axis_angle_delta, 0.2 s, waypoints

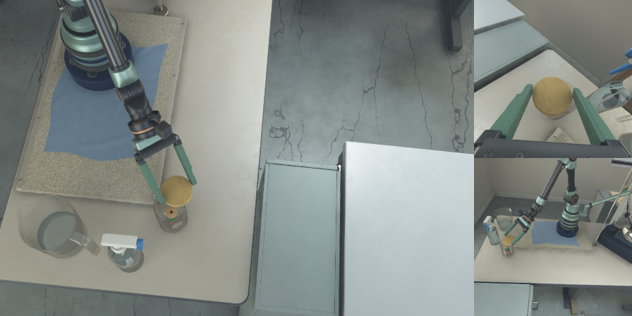R 267 -380 152, 44 -62 -65, -76 -64 10, 69. Camera 383 -712 1166, 1 38 -92, 99 9 5

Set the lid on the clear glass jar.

position: -1.3 -2.6 -0.2; rotation: 0.00 0.00 -1.00 3.0; gripper: 5.9
